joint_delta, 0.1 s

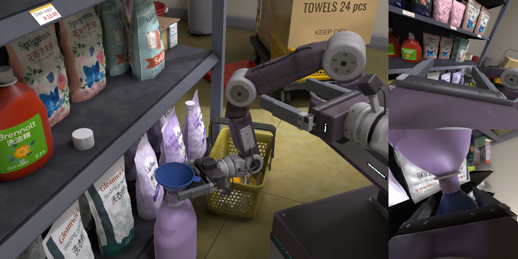R joints 39 110 86 135 101 169, 493 -304 348, 100 9 0, -9 100 0, 110. L joints 24 14 134 80 91 32, 369 43 782, 26 -96 -7, -97 -26 1, 110. Torso joints 259. Camera 799 667 1154, -31 -80 -52, -93 36 0

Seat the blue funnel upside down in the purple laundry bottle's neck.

R535505522461511464500
